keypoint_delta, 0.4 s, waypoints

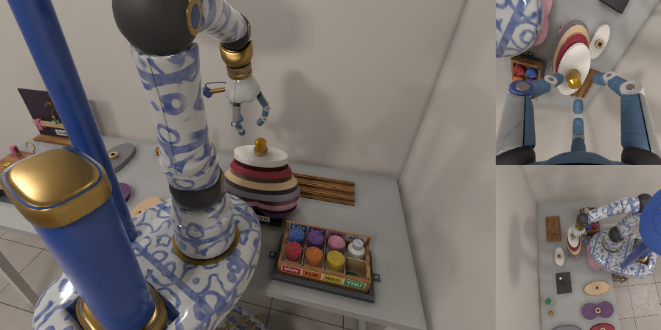R -9 388 720, 9 98 16, 41 -19 89, 52, tips 0 -34 146, 29 17 147, -29 17 146. Base. Camera 740, -1 60 80, 100 2 0

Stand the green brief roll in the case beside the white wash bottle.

R397499613501499508497499500i500500500m500500500 B500500500
